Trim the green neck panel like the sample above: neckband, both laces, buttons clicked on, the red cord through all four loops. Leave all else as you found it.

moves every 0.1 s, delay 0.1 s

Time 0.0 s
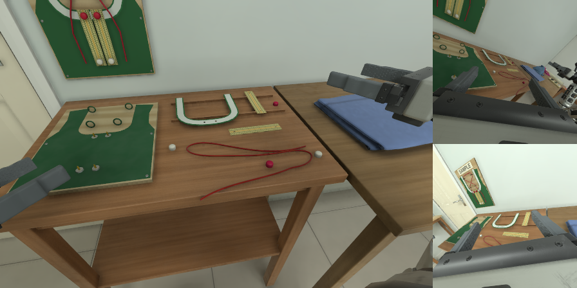C539 R556534339441507580580510559110e580598271 L440552301550507586583468454110e402589195 E474540

hold
R500498500 L500499500
R500494500e500494500 L500495500e500494500
R500489500e499489499 L500489500e500488500
R500484500e498484498 L500483500e500483499
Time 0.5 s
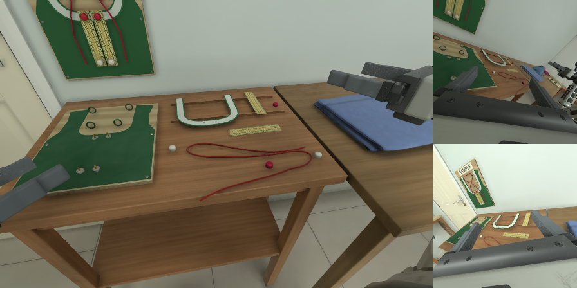C539 R556534339441507580580510559110e580598271 L440552301550507586583468454110e402590195 E474540

R500480500e500480500 L500480500e500480500
R500475500e503477503 L500475500e499478502
R500474500e504476504 L500474500e498478503
R500477500e502478501 L500477500e499479501
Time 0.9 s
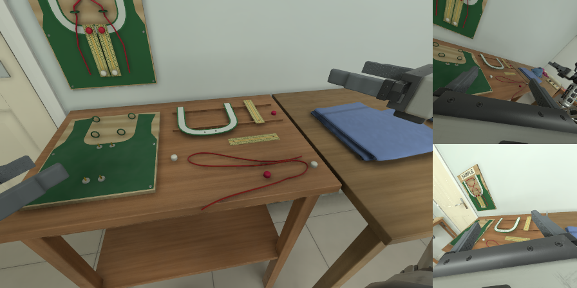C539 R556533339441507580580510559110e580598272 L440551301550507586583468454110e401590196 E474540

R500480500e500480500 L500479500e500479500
R500480500e500480500 L500480500e500480500
R500480500e499480500 L500481500e500480500
R500480500e500480500 L500480500e500480500
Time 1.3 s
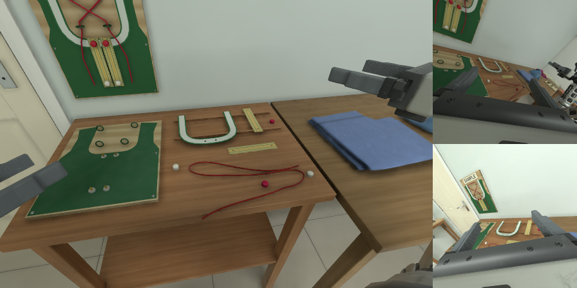C539 R556532339441507580580510559110e581598272 L440551301550507586583468454110e401590196 E474540

R500481500e499481499 L500480500e500480500
R500480500e500480500 L500480500e500480500
R500479500e501479500 L500480500e500480500
R500480500e499480499 L500481500e501480499
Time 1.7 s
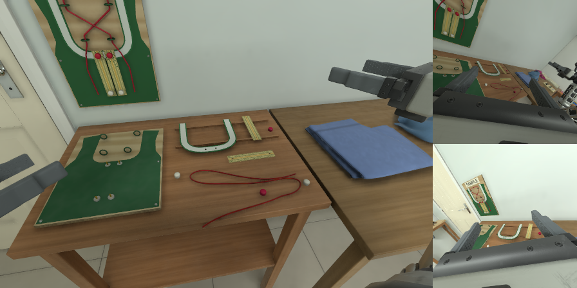C539 R556532339441507580580510559110e581598272 L440551301550507586583468454110e401590196 E474540

R500480500e499480500 L500479500e500479500
R500480500e499480500 L500479500e500480500
R500479500e500480500 L500479500e500480500
R500480500e499480499 L500481500e501480499
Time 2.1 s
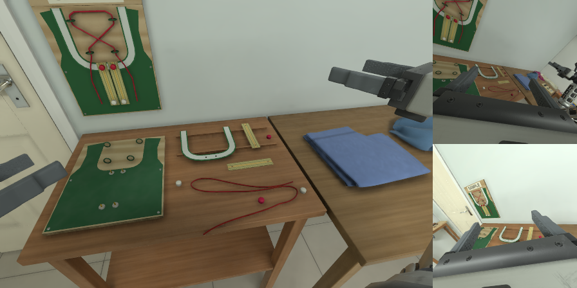C539 R556532339441507580580510559110e581597273 L440551301550507586583468454110e401589196 E474540

R500480500e500480499 L500480500e500479500
R500480500e500480499 L500480500e500480500
R500482500e498481498 L500482500e501480499
R500487500e494485495 L500487500e503482496
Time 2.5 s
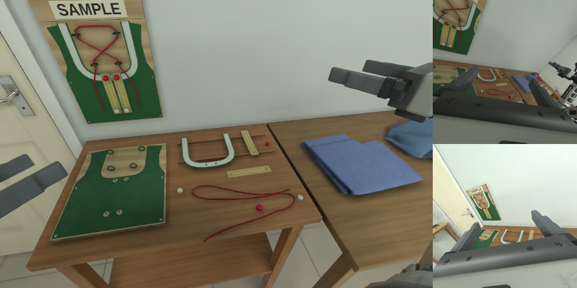C539 R556533339441507580580510559110e581597272 L440551301550507586583468454110e401589196 E474540

R500493500e495491496 L500493500e502489497
hold
hold
hold
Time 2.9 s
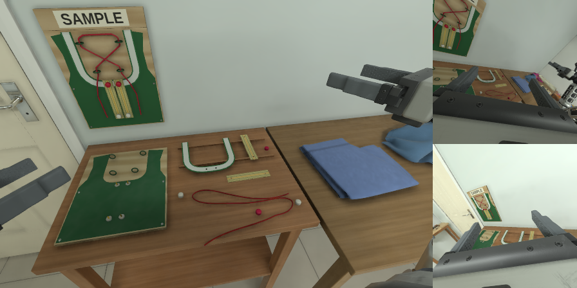C539 R556534339441507580580510559110e579598271 L440553301550507586583467454110e402589195 E474540

hold
hold
B500500501
B501500505
B501500511
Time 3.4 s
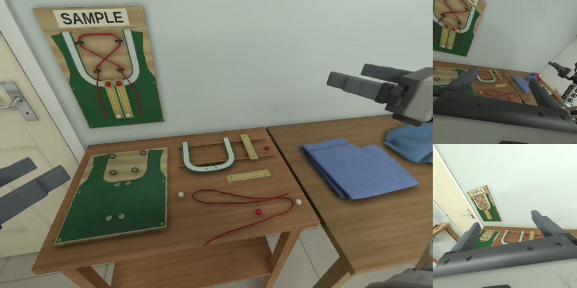C539 R556534339441507580580510559110e579598271 L440552301550507586583468454110e402589195 E474540

B502500518
B503500525
R499500500 B504500531
B504500537
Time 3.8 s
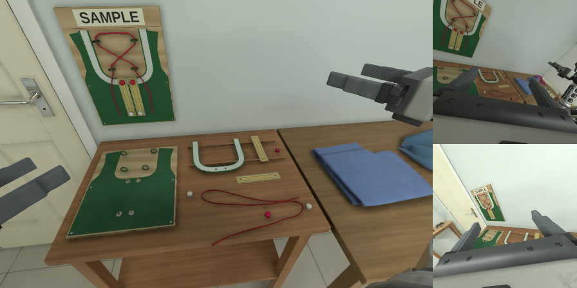C539 R556534339441507580580510559110e579598271 L440552301550507586583468454110e402589195 E474540

B505500542
B506500548
L499500500 B506501553
B506501558
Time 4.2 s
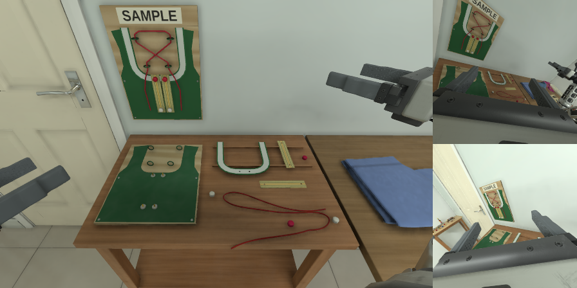C539 R556534339441507580580510559110e580598269 L440552301550507586583468454110e401589197 E474540

R499499500 B507500563
B508500567
B509501571
B509501574
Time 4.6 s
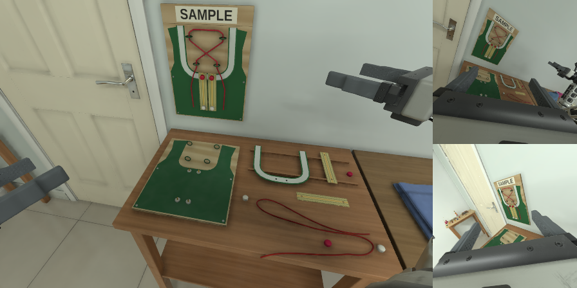C539 R555534340441507580580510559110e581598269 L440552301550507586583468454110e401589197 E474540

L499500499 B509501577
B509500579
B509500582
B509501583
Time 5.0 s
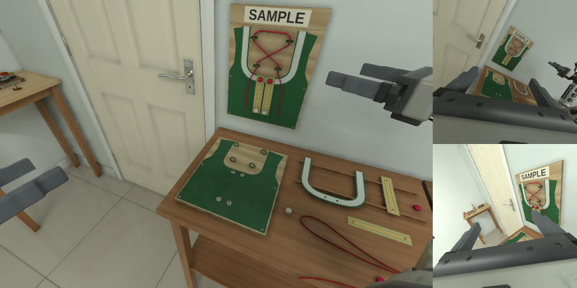C539 R555534340441507580580510559110e579598271 L440552301550507586583468454110e402589195 E474540

B510501584
B510501585
B510501585
B510501585
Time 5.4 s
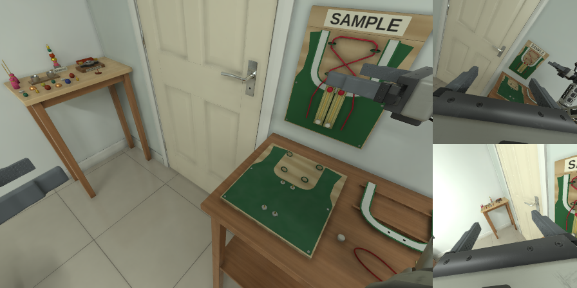C539 R555534340441507580580510559110e581598268 L440552301550507586583468454110e401589197 E474540

B510501584
B509500582
B509500580
B509501578
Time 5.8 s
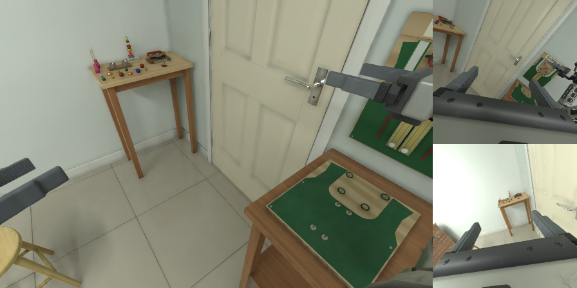C539 R555534340441507580580510559110e581598268 L440553301550507586583468454110e401589197 E474540

B509501576
B508501572
B508500568
B508500564
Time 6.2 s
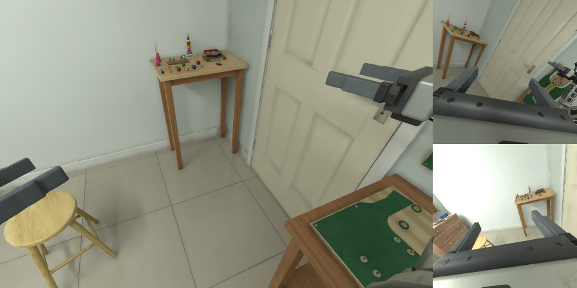C539 R555534340441507580580510559110e579598271 L440552301550507586583468454110e402589195 E474540

B507500560
B506501555
L501500500 B506501550
B505500545
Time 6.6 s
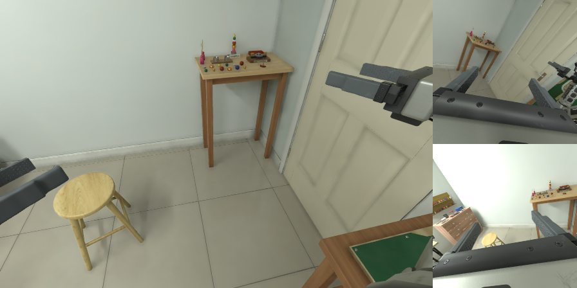C539 R555534340441507580580510559110e581598270 L440552301550507586583468454110e401589196 E474540

R501501500 B504500539
B504500533
B503500527
B503500521
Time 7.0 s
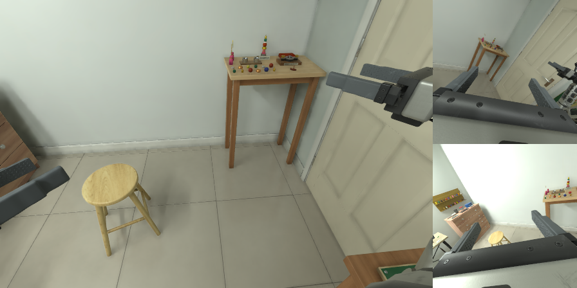C539 R556534339441507580580510559110e580598270 L440552301550507586583468454110e402589196 E474540

B502500514
R501499499 L501500501 B501500507
B500500501
B501500494
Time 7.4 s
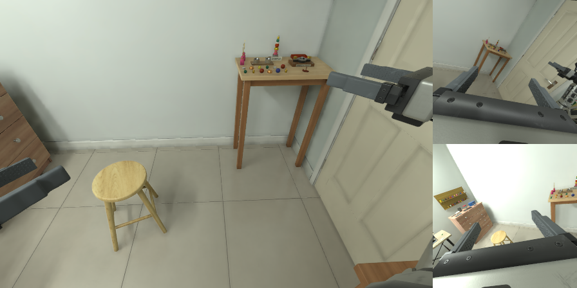C539 R556534339441507580580510559110e580598271 L440553302550507586583468454110e402589195 E474540

B502500486
L500500500 B503500479
B504500472
R501500500 B505500464
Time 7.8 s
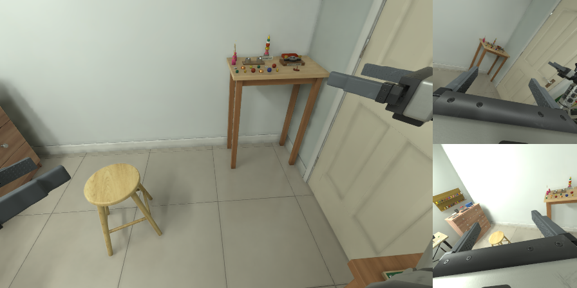C539 R556534339441507580580510559110e579598272 L440552301550507586583468454110e402589194 E474540

B506500457
B507499451
B508499445
R501501500 L501500501 B509500440
